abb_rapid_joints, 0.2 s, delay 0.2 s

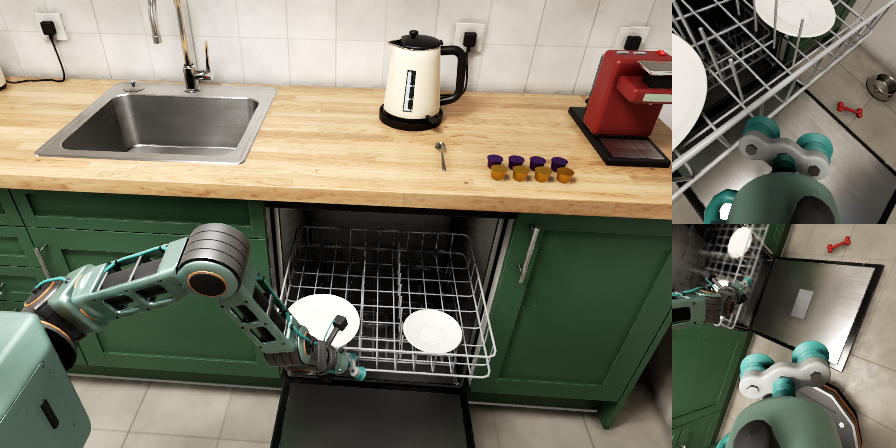R joints 130 40 89 118 57 -21 156, 473 -62 732, 32 56 -76, 55 -77 -33, 40. L joints 123 -5 -8 108 20 22 -140, 612 376 415, 59 43 -69, 58 -81 -1, 40. Torso joints 337. Camera 620 -362 1359, -6 80 -59, 100 8 0
T_ROB_R: MoveAbsJ [130.4,40.0,88.6,117.7,56.8,-20.6,156.4], vmax, fine, tool0;
T_ROB_R: g_MoveTo 40.0;
T_ROB_L: MoveAbsJ [122.6,-4.9,-7.6,108.2,19.7,22.1,-140.3], vmax, fine, tool0;
T_ROB_L: g_MoveTo 40.0;
Set_torso [336.8];

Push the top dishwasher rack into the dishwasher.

T_ROB_L: MoveAbsJ [120.4,2.8,-14.5,102.7,17.4,20.5,-141.6], vmax, fine, tool0;
